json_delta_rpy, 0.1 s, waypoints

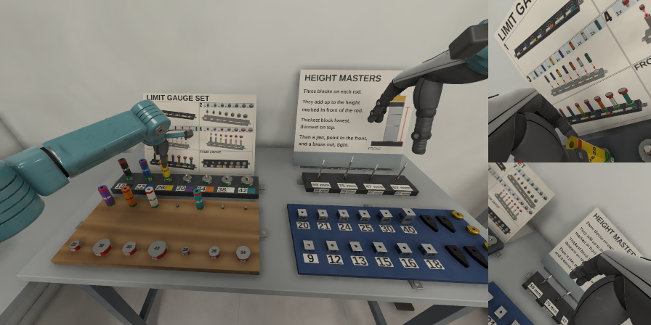R 480 -291 303, 0 0 -100, 100 0 0, 96, tips 15 -12 123, 21 106 124, 4 106 125. L 709 240 86, 1 9 -100, -91 -41 -4, 7, tips 16 -31 125, 15 -60 126, 7 -45 63. Base. Camera 174 -4 463, 81 -4 -59, -5 -100 0

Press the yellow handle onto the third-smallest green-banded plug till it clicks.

{"right": {"position": {"x": -0.2, "y": 0.1, "z": -0.2}, "rotation": {"roll": -0.1, "pitch": 0.2, "yaw": 0.0}}, "left": {"position": {"x": -0.1, "y": 0.0, "z": -0.4}, "rotation": {"roll": 0.0, "pitch": 0.1, "yaw": 0.0}, "grip": 0.09, "thumb": {"thumb_x": 0.0, "thumb_y": 0.9, "thumb_z": 0.0}, "index": {"index_x": 0.0, "index_y": -2.0, "index_z": 0.1}, "middle": {"middle_x": 0.0, "middle_y": -0.1, "middle_z": 0.1}}, "base": {"forward": 0.3, "left": -0.3, "turn_left": 0.0}}
